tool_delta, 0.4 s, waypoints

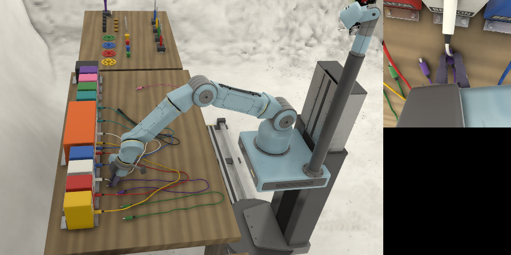R -228 1120 1044, -38 90 -20, -48 -1 88, 13. Base. Camera 1138, 4 62 79, 100 -7 0

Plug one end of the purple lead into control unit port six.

R498499503501499500487 B500500500
